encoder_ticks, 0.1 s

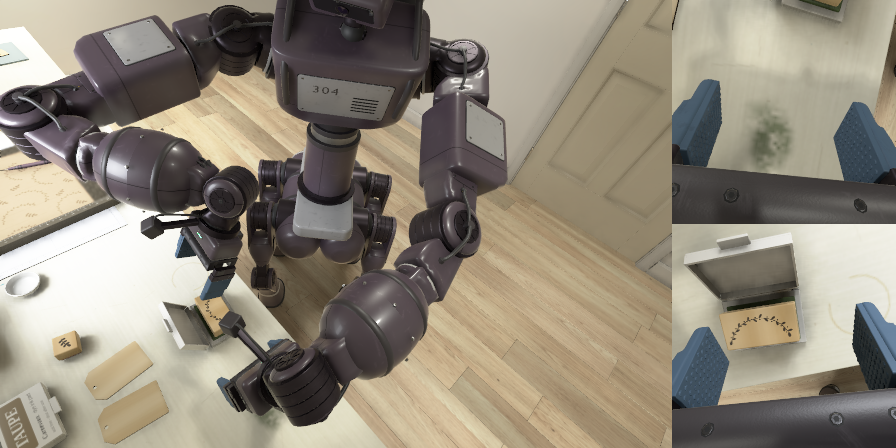R joints 83 68 -61 129 -123 105 126, 602 -229 124, 28 -34 -90, -77 -64 0, 94. L joints 97 16 -48 46 93 -89 89, 755 -108 90, -38 -45 -81, -72 69 -6, 85. Torso joints 122. Camera 976 -47 696, -67 8 -74, -3 99 13
2991,2819,1358,3510,644,3245,3487,94,3152,2232,1497,2568,3105,1032,3057,85,122

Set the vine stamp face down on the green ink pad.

3015,2871,1345,3535,679,3222,3486,94,3152,2233,1497,2571,3105,1032,3060,85,122
